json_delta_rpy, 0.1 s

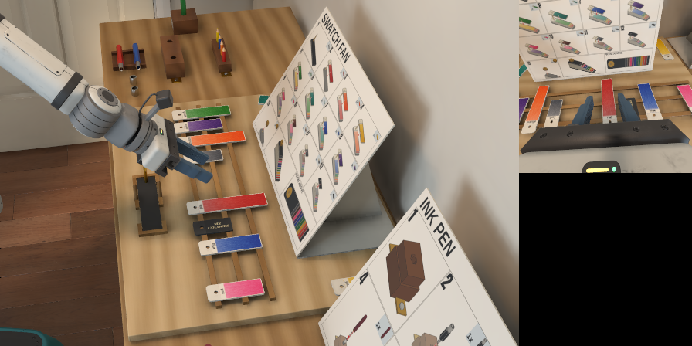R 658 -8 116, 75 21 -63, 27 -96 -1, 45. Camera 861 -1154 1003, -7 79 -61, 100 9 0

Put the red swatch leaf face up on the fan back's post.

{"arm": {"position": {"x": -0.9, "y": 0.2, "z": -9.6}}}
